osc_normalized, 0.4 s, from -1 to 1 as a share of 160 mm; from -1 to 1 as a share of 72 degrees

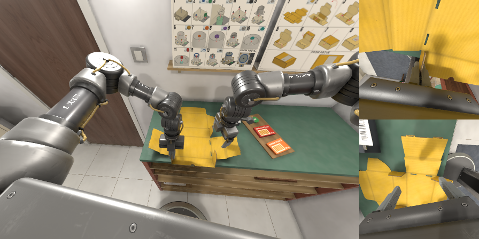R 489 -114 135, 9 2 -100, -91 -40 -9, 99. L 381 100 48, -33 -3 -94, 10 -99 0, 2. Base. Camera 142 15 625, 64 12 -76, 19 -98 0

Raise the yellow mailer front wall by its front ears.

[-0.025, 0.066, -0.061, 0.018, -0.030, -0.206, -0.90, 0.077, 0.007, 0.019, -0.023, 0.197, -0.004, 1.00, 0.000, 0.000, 0.000]
